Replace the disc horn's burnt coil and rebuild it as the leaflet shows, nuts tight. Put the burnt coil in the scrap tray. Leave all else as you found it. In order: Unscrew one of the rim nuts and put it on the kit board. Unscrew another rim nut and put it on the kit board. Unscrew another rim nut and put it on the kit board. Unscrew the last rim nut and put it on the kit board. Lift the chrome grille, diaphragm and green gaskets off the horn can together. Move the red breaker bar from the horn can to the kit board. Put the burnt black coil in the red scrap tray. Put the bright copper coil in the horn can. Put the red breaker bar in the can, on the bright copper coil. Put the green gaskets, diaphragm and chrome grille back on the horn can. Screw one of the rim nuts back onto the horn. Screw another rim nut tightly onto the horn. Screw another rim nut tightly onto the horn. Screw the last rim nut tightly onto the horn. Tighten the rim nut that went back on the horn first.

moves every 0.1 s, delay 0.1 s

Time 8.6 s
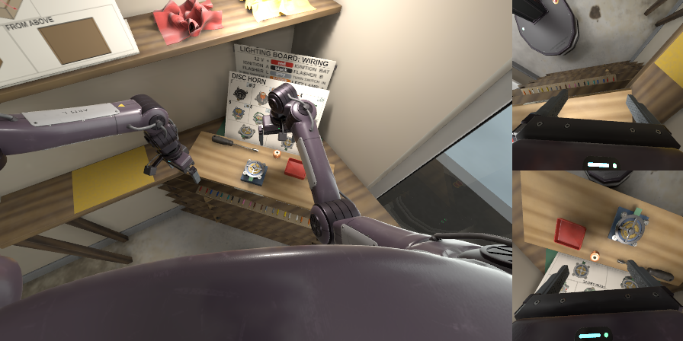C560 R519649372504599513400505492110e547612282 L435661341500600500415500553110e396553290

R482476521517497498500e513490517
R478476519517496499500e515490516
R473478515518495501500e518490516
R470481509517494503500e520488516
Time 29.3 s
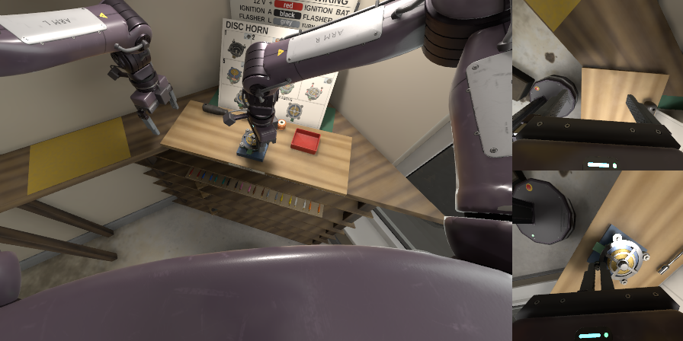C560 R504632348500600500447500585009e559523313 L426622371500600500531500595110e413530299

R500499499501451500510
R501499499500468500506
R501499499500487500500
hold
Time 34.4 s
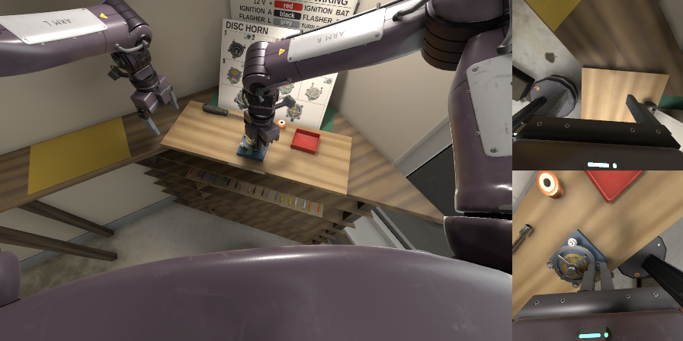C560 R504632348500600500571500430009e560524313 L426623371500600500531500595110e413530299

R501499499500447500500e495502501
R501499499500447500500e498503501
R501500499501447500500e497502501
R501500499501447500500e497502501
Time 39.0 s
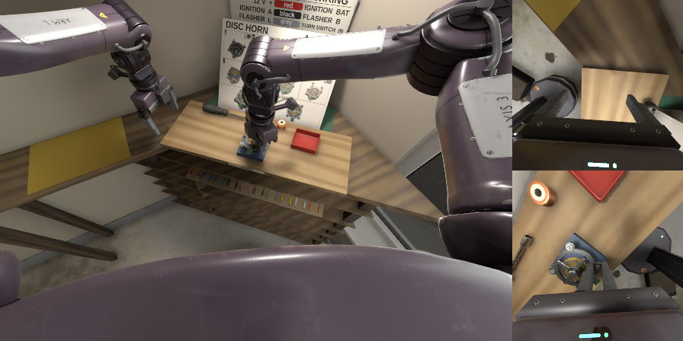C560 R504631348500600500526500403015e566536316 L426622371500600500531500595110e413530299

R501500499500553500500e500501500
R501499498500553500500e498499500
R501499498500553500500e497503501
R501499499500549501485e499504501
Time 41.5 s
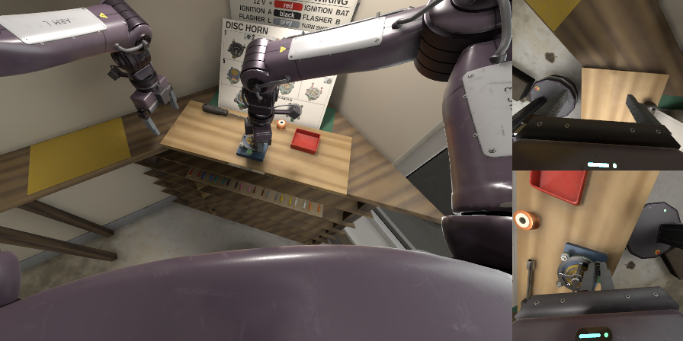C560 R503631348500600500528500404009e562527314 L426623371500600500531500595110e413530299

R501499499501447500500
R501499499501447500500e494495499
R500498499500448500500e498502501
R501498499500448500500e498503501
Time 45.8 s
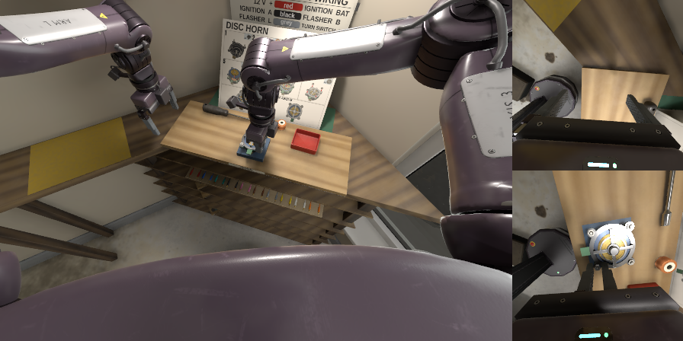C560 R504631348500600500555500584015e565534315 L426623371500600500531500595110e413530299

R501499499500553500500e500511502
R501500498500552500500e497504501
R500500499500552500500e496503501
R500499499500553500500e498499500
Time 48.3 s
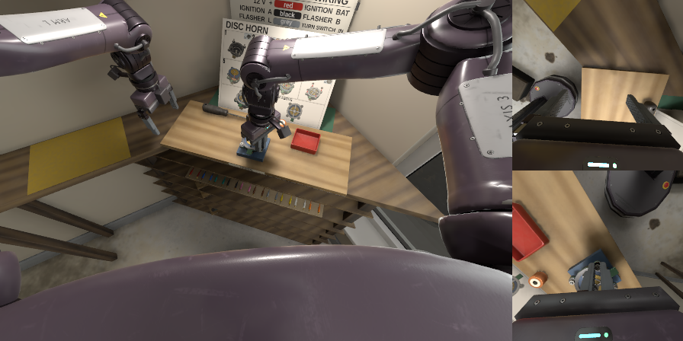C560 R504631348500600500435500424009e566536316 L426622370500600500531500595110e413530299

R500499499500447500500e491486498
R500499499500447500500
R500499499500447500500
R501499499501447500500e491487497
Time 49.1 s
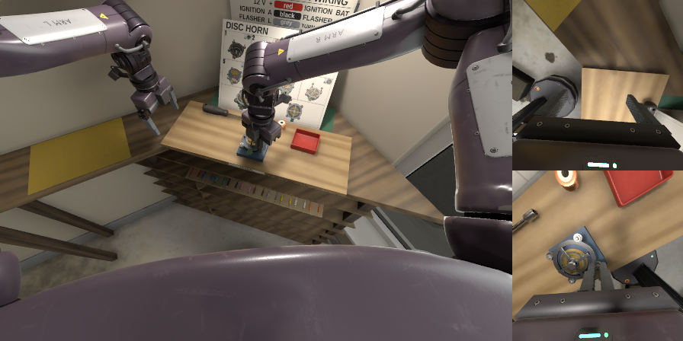C560 R504631348500600500584500446009e560523313 L426623371500600500531500595110e413530299

R501499499500447500500e499503501
R500499499501447500500e497502501
R500499499501447500500e498502501
R500499499500447500500
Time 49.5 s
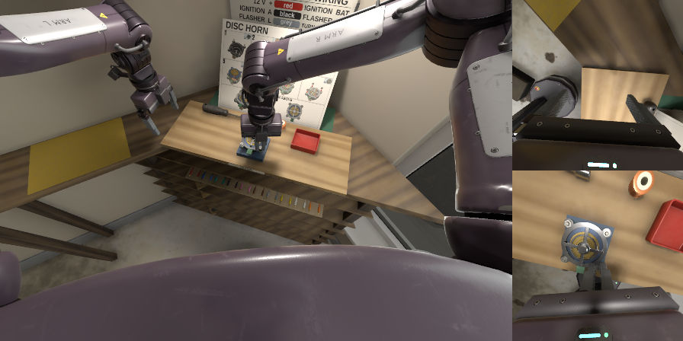C560 R504631348500600500597500523009e560524313 L426623371500600500531500595110e413530299

R501499499500447500500e497500500
R501499499500447500500e500506502
R501499499500447500500
R501499499500447500500e498500500
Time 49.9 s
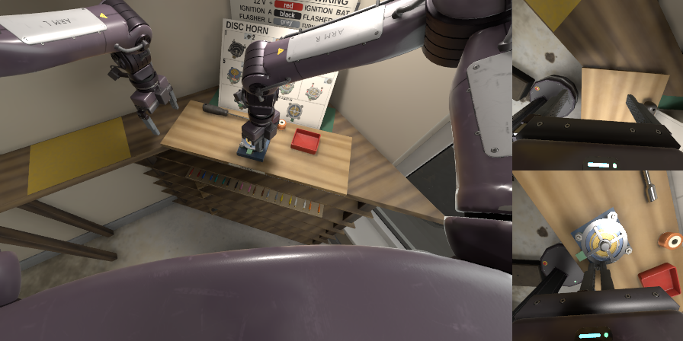C560 R504631348500600500551500586009e559523313 L426623371500600500531500595110e413530299

R500499499500447500500e501506502
R500499499500447500500
R501499499500447500500e497500500
R501499499500447500500e500503501
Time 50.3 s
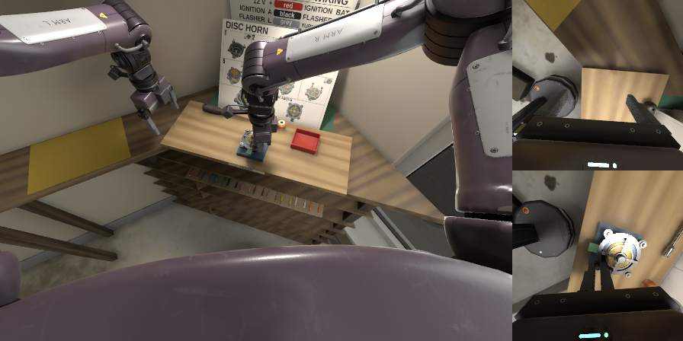C560 R504631348500600500482500598009e559523313 L426622371500600500531500595110e413530299

R501500499500448500500
R501499499500447500500e493494498
R501498499500451500500
R501496499500470500500
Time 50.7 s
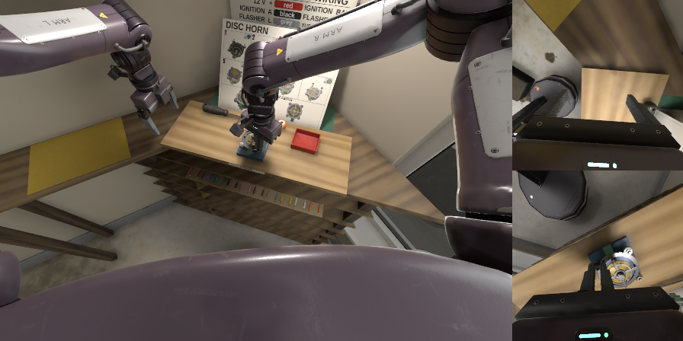C560 R504631348500600500417500556009e558521312 L426622371500600500531500595110e413530299

R501494499500489500500
R501496498
hold
hold
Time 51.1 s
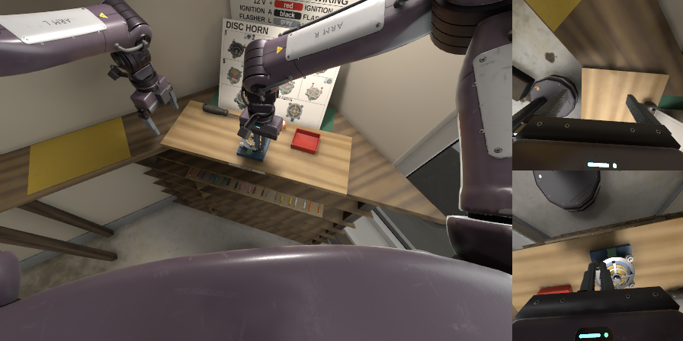C560 R504629348500600500408500540009e557519311 L426622371500600500531500595110e413530299

R501493499500512501500
R503488497500526501500
R507488495500537500500
R510490492500545500500
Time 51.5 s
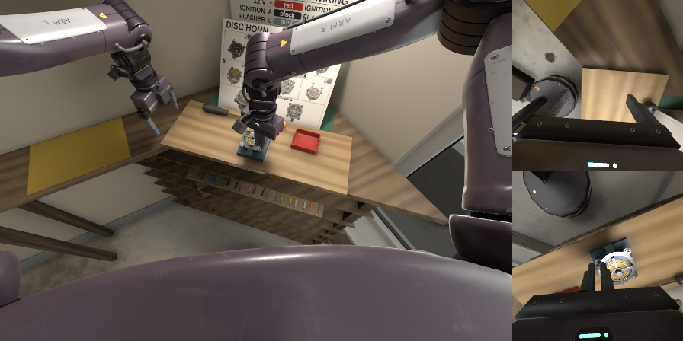C560 R504626347499600500422499563009e560519311 L426623371500600500531500595110e413530299

R512494490500548500500
R514497489500549500500
R515499488500549500500e518509500
R515501488500549500500e517510500
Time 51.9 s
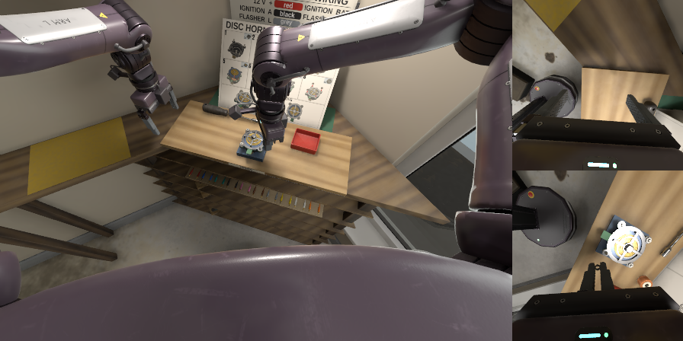C560 R510624343500600501493499600009e571522311 L426622371500600500531500595110e413530299

R513505490499549500500e515513501
R511508492499549500500
R508511494500549500500
R505513495500549500500
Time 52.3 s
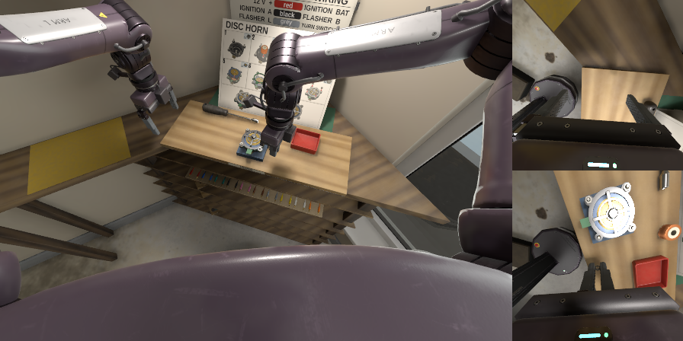C560 R515627340500600500563500578009e578529311 L426622371500600500531500595110e413530299

R503516496500549500500
R501518498501549500500
R501519499500549500500e499518504
R500519499500548500500
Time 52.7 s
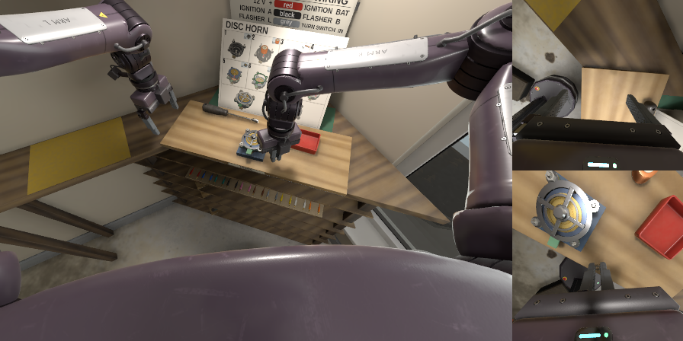C560 R516635339500600500599500514009e579537313 L426622371500600500531500595110e413530299

R500517499500540500500
R501514499500529500500
R501510499501516500500
R500508498500505500510
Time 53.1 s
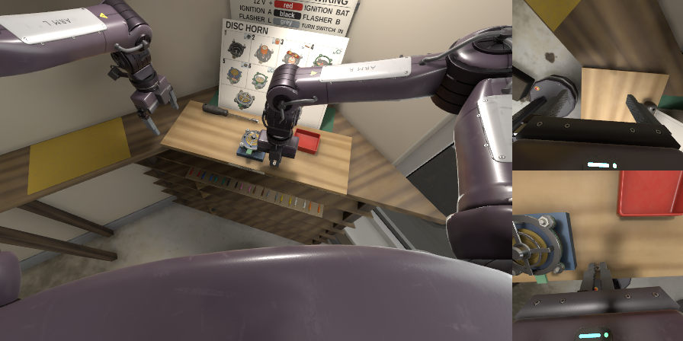C560 R516642339500600500595500469009e579544314 L426623371500600500531500595110e413530299

R500504499500501500509
hold
hold
hold
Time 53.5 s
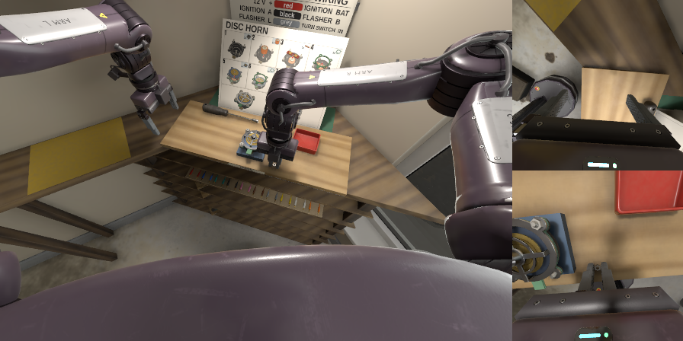C560 R515643339500600500595500468019e579545314 L426622371500600500531500595110e413530299

hold
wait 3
R501493499
R501485499500504500497
R500475499500518500500e501482498
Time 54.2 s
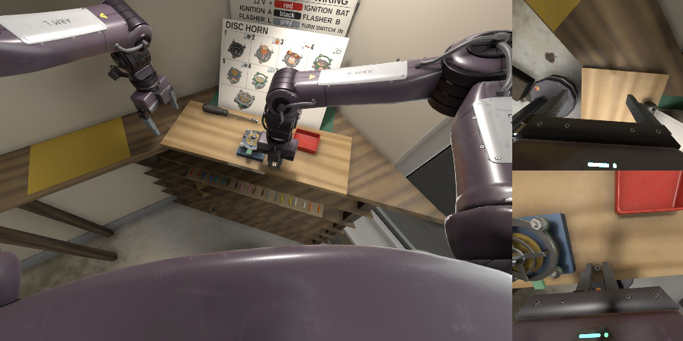C560 R516642339500600500595500468018e579544314 L426623371500600500531500595110e413530299

R499467499500533500500e499472497
R498465501500542500500e494471497
R495468505500545500500e491476498
R489478514500546500500e483483501
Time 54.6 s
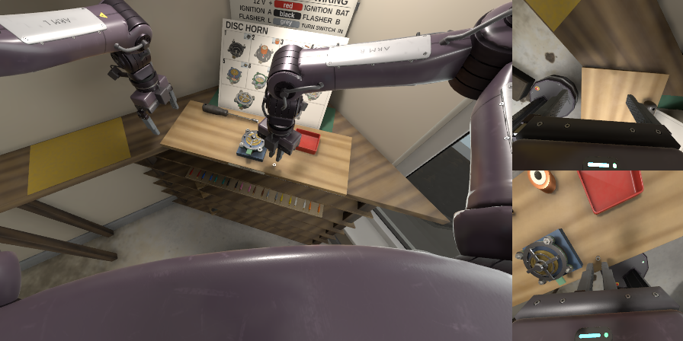C560 R515630340500600501573501431015e579534312 L426622371500600500531500595110e413530299

R483487523499547500500e474492505
R478494529499547500500e467502508
R475498532500548500500e460505508
R474500533500548500500e457509507
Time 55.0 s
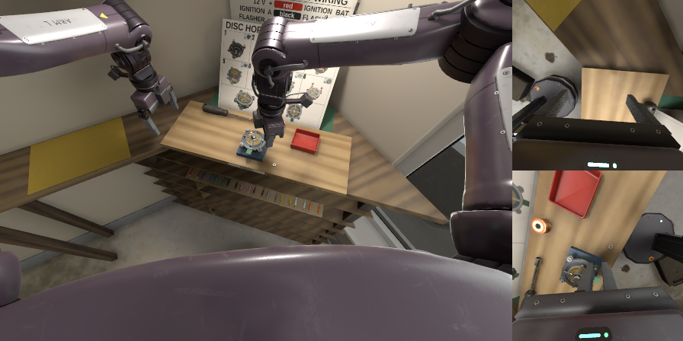C560 R507623351500600500501500400015e565530315 L426623371500600500531500595110e413530299

R475499531500546500500e456508504
R479499526501540500500e459509502
R483499522501533500500e465512500
R489502515501524501500e473513500
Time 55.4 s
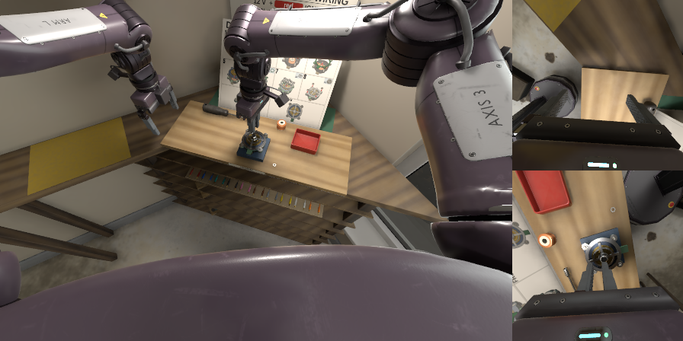C560 R498623363500600500445500416015e552532315 L426623370500600500531500595110e413530299

R494503509501516500500e481509499
R498506503500508500500e487506499
R501507500e492503499
hold
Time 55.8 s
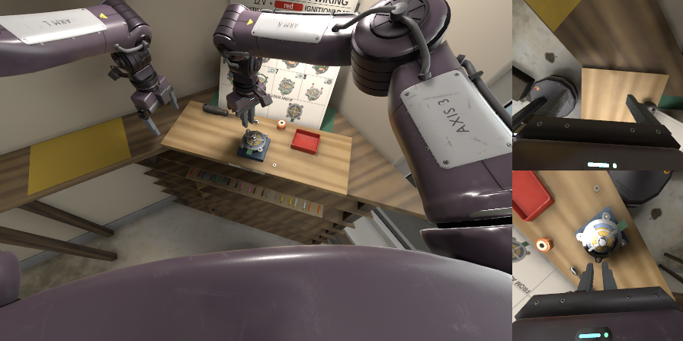C560 R494626368500600500425500434015e544536315 L426623370500600500531500595110e413531299

R501500498
hold
hold
hold
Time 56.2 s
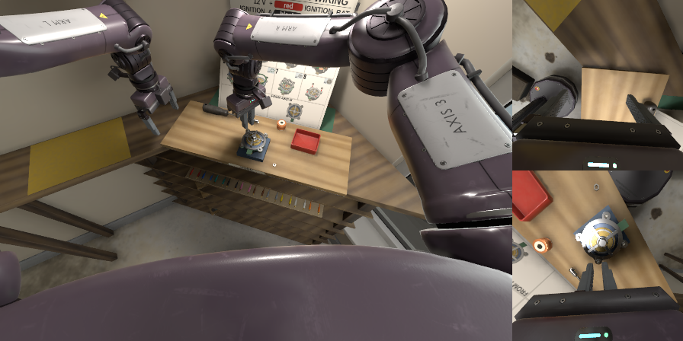C560 R493626368500600500425500434015e544535315 L426623370500600500531500595110e413530299

hold
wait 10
R502503498501499500500
R501508497501498500500
R501510497
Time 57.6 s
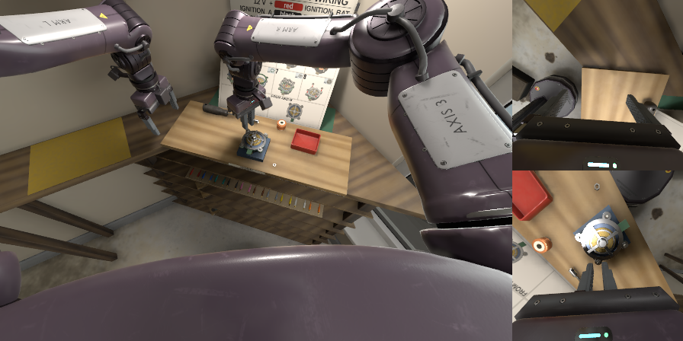C560 R494627368500600501426501433015e544536315 L426623370500600500531500595110e413530299

R501510498
R501509499
R501506499
R502502498
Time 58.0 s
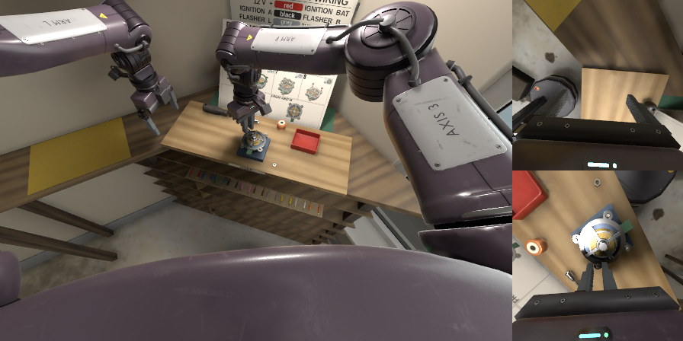C560 R493632368500600501426501432015e543539316 L426623370500600500531500595110e413530299

R502500498
hold
R501500498500500501485
hold
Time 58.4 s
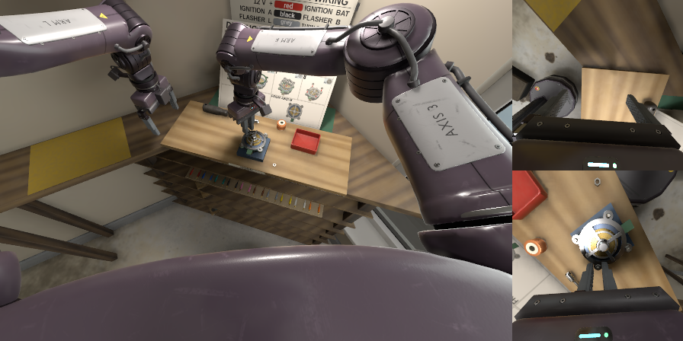C560 R493632368500600501426500432015e544539316 L426623370500600500531500595110e413530299

R502499499500500500500
hold
hold
hold
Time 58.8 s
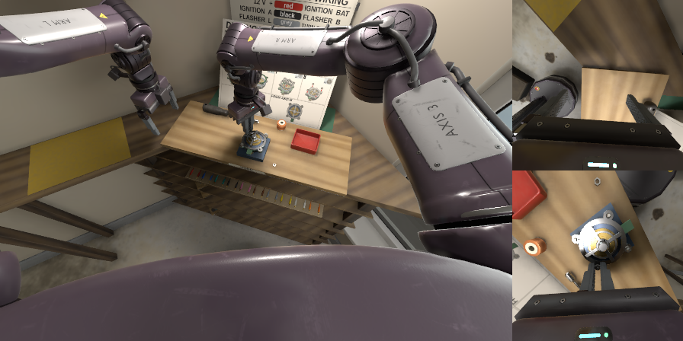C560 R493632368500600500426500432009e544539316 L426623370500600500531500595110e413530299

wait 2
R501499498500477500500
R501499498500455500500
R502499498500447500500
R502499498500447500500
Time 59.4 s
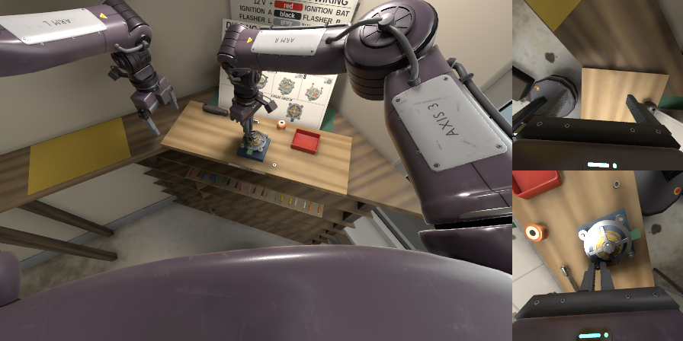C560 R493632368500600500453500412009e543537315 L426623370500600500531500595110e413530299

R502499499501447500500e492497498
R502499499501447500500e495504500
R502499499501447500500e495504500
R502499499501447500500e496504500
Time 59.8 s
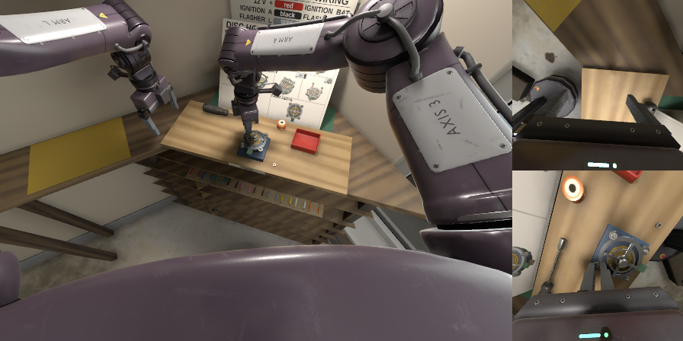C560 R493632368499600500541500409009e542534315 L426623370500600500531500595110e413530299

R502499499501447500500e496503500 L501499498
R502499499501447500500e496503500
R502499499501446500500e496503500
R502499499501447500500e496503500
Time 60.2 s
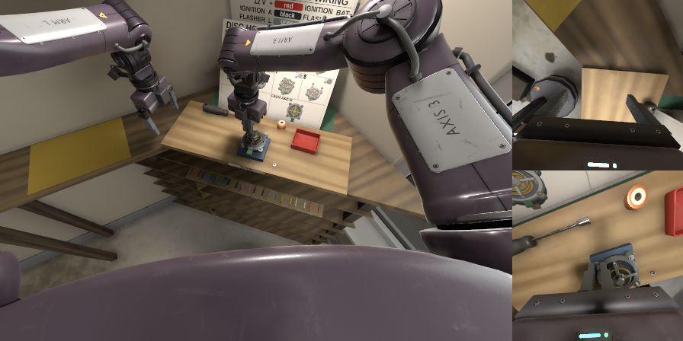C560 R493632368500600500590500457009e542534315 L426622370500600500531500595110e413530299

R501499499500447500500e496504500
R501499499500447500500e497504500
R501499499501447500500e497503500
R501499498501446500500e496503500
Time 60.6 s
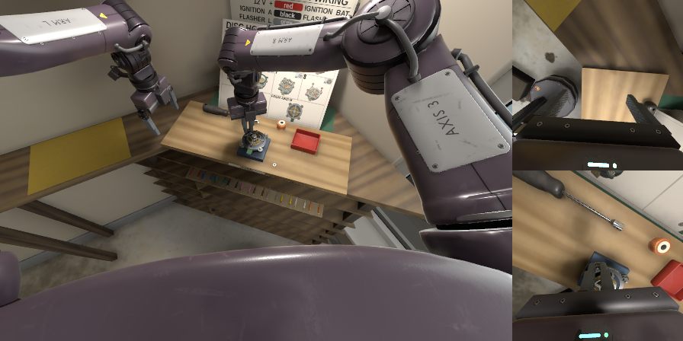C560 R493632368500600500589500545009e542535315 L426623370500600500531500595110e413530299

R501499498500446500500e496501499
R501499498500447500500e495501499
R502499498500447500500e496503500
R502499498500447500500e495504500
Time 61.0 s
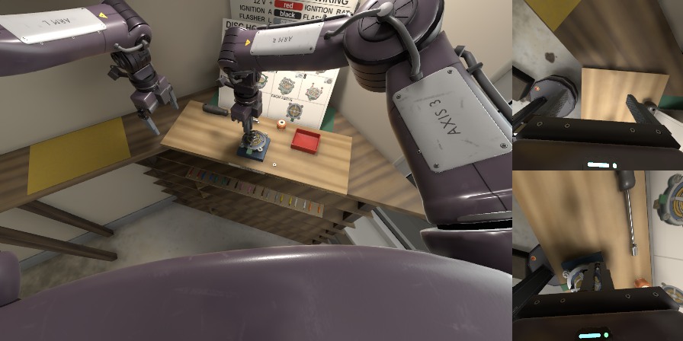C560 R493632368500600500538500592009e542534315 L426622370500600500531500595110e413530299

R502499498500447500500e496504500
R501499498500446500500
R501499498500446500500
R501499498501450500510e492494497
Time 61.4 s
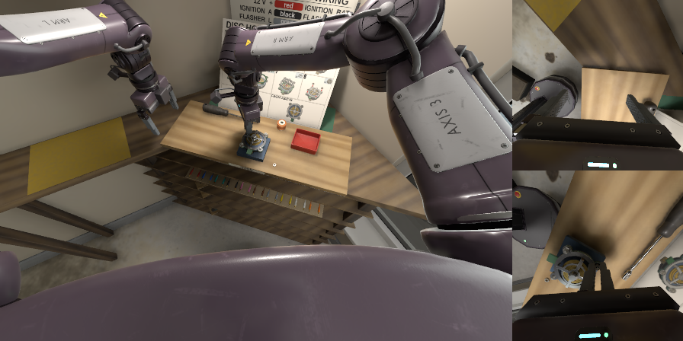C560 R493632368500600500450500587009e541531314 L426622370500600500531500595110e413530298

R501499498501469500506
R502499498500488500500
hold
hold
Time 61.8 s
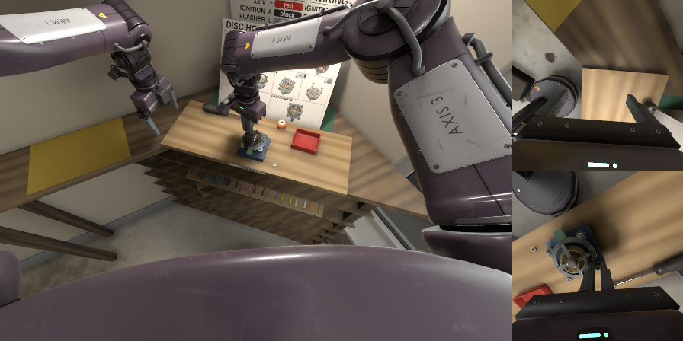C560 R493632368499600500421499561019e541530313 L426622370500600500531500595110e413530299

R502499499500500500500
hold
hold
R501500498
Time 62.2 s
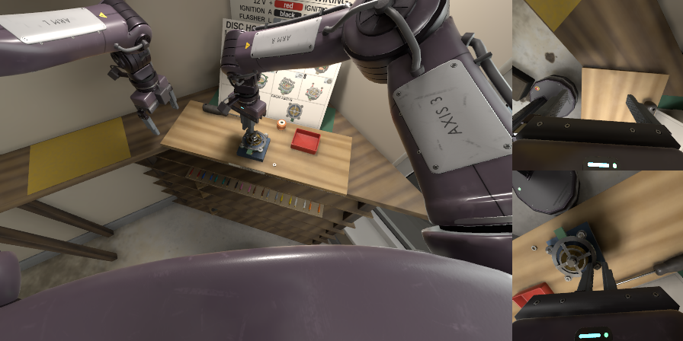C560 R493632368500600500420500561015e540530313 L426622370500600500531500595110e413530299

hold
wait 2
R502499499500522500500
R502499499500545500500
R501500498500552500500
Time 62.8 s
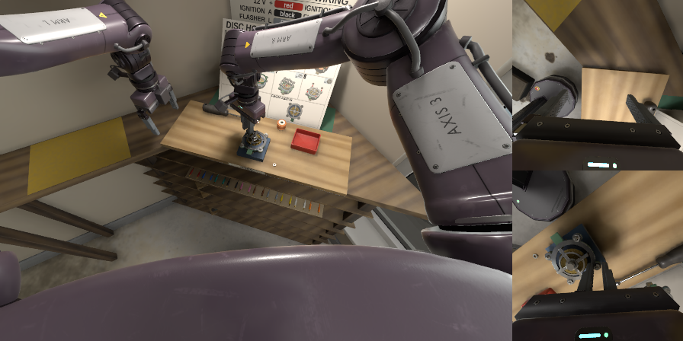C560 R494632368500600500445500583015e542532314 L426622370500600500531500595110e413530299

R501500498500552500500
R502499498500553500500
R502499499500553501500
R501499498500553501500
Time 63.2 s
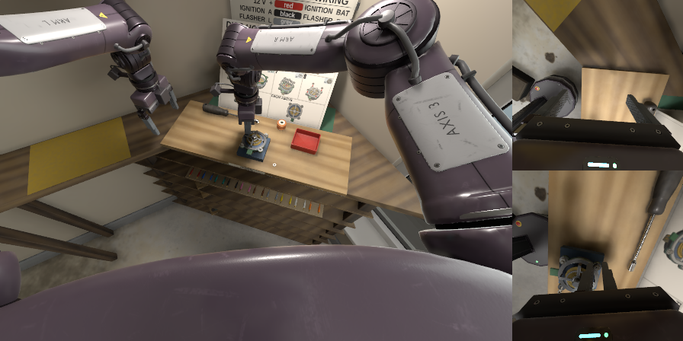C560 R494632368500600500512500599015e543536315 L426622370500600500531500595110e413530299

R501500498500553500500
R502500499500552500500e494511500
R501499498500552500500e496505500
R501499498500553500500e494502499
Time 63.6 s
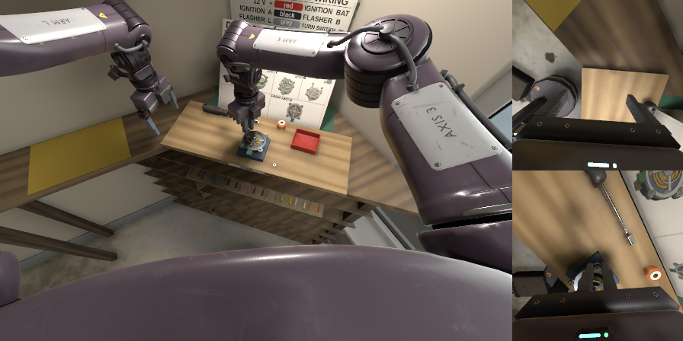C560 R493632368500600500585500553015e544542316 L426623370500600500531500595110e413530299

R501499498500553500500e494503499
R502499498500552500500e497503500
R502500498500552501500e495502499
R501500499500553501500e494501499
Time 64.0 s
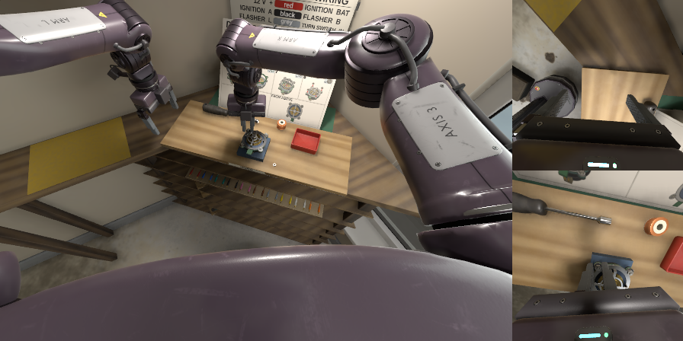C560 R494632368500600500599500486015e544541316 L426622370500600500531500595110e413530299

R501499498500553500500e493502499
R502499498500553500500e494502499
R502499498500553500500
R502499498500553500500e496504500
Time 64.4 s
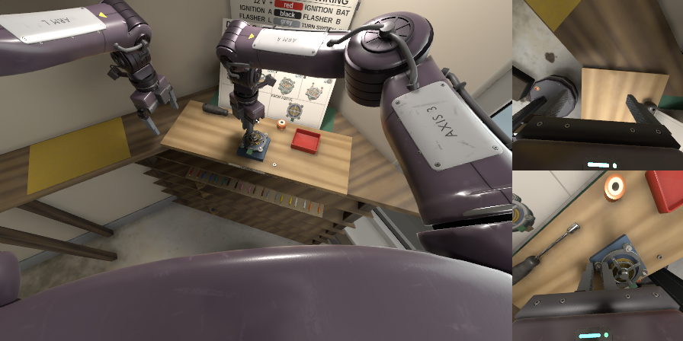C560 R493631368500600500550500413015e544541316 L426622370500600500531500595110e413530299

R502500498500553501500e495499499
R501499498500552501500
R502499498500552500500e496505500
R502499498499553500500e493500499
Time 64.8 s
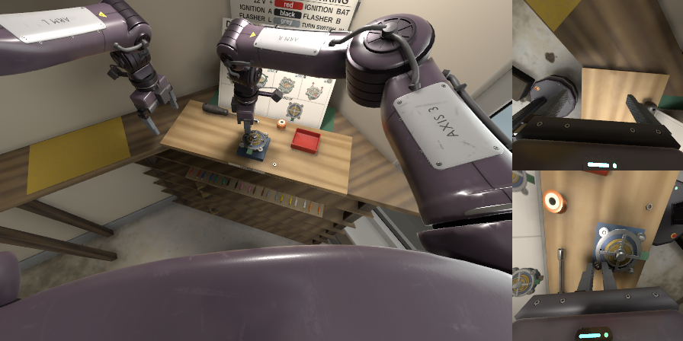C560 R493631368500600501482500402015e545541316 L426622370500600500531500595110e413530299

R501500498500553500500
R501499498500553500500e496505500
R502499498500549501485e496498499
R501499499500531501500
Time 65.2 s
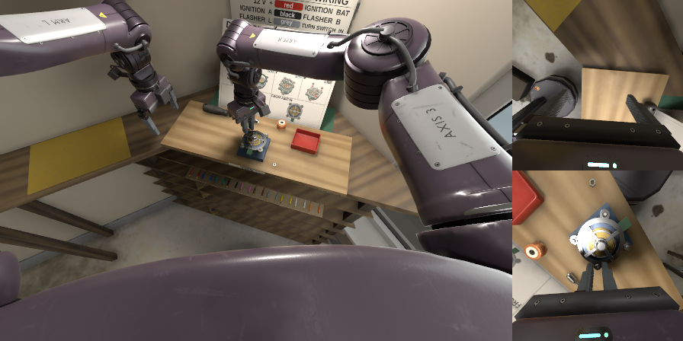C560 R494632368500600500417500444015e545542316 L426623370500600500531500595110e413530299

R501499498500513500500
hold
hold
hold
